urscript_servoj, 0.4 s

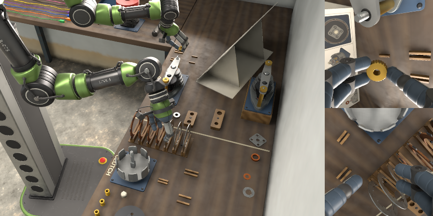R joints -8 5 99 -35 -85 -120, 532 -219 980, 0 0 -100, -58 81 0, 42, tips 0 -30 146, 12 29 146, -12 29 146. L joints 6 9 88 -23 -103 -33, 568 319 942, 46 7 -89, -79 49 -37, 19, tips 0 18 145, 12 -19 146, -12 -18 146. Torso joints 783. Base. Camera 609 -948 1863, -7 69 -72, 100 9 -1
servoj([-0.1428, 0.0916, 1.7334, -0.6076, -1.4777, -2.0989]) # right
rq_move(170) # right
set_thumb([0.000, -0.030, 0.146]) # right
set_index([0.012, 0.029, 0.146]) # right
set_middle([-0.012, 0.029, 0.146]) # right
servoj([0.1094, 0.1588, 1.5395, -0.4046, -1.7990, -0.5832]) # left
rq_move(217) # left
set_thumb([0.000, 0.018, 0.145]) # left
set_index([0.012, -0.019, 0.146]) # left
set_middle([-0.012, -0.018, 0.146]) # left
set_torso([0.783])
set_base([0.000, 0.000, 0.0000])

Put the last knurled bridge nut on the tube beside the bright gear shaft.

set_middle([-0.012, 0.030, 0.146]) # right
servoj([0.1744, 0.1590, 1.5841, -0.0585, -1.9020, -0.0876]) # left
rq_move(246) # left
set_thumb([0.000, 0.005, 0.140]) # left
set_index([0.012, -0.009, 0.143]) # left
set_middle([-0.012, -0.009, 0.143]) # left
set_base([0.000, 0.000, -0.0002])
